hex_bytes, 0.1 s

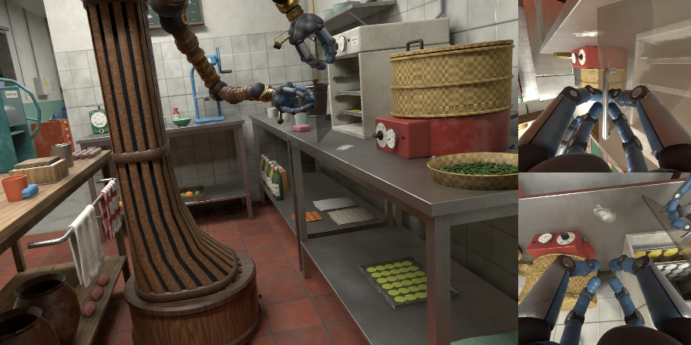R 239 -40 1487, 48 87 9, 56 -38 73, 30, tips 0 -25 179, 25 0 179, 0 25 179, -25 0 178. L 196 108 1676, 72 21 -66, 36 69 62, 18, tips 0 19 179, 18 0 179, 0 -18 179, -19 0 178. Camera 877, -2 22 98, 99 11 0

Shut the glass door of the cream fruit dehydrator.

8018028008008007FFD908008008008008008008008008008008008007898298F57A97887E0E8D800800800800800800800800800800800800
